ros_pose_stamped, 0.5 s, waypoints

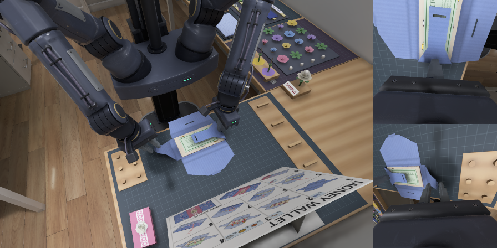R 432 -166 76, 0 34 -94, 1 -94 -34, 20. L 429 89 27, 0 -10 -100, -100 -1 0, 0. Base. Camera 799 -152 694, -54 16 -82, 38 92 -7
right_pose: {position: {x: 0.4325, y: -0.1656, z: 0.0763}, orientation: {x: -0.985, y: -0.004, z: -0.001, w: 0.174}}
right_gripper: {position: 0.0199}
left_pose: {position: {x: 0.4290, y: 0.0892, z: 0.0270}, orientation: {x: 0.710, y: -0.702, z: 0.033, w: 0.035}}
left_gripper: {position: 0.0000}
base: {forward: 0.0000, left: 0.0000, turn_left: 0.000}

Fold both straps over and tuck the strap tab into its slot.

right_pose: {position: {x: 0.4324, y: -0.1559, z: 0.0465}, orientation: {x: -0.986, y: -0.004, z: 0.001, w: 0.168}}
left_pose: {position: {x: 0.4292, y: 0.0893, z: 0.0244}, orientation: {x: 0.710, y: -0.703, z: 0.034, w: 0.036}}
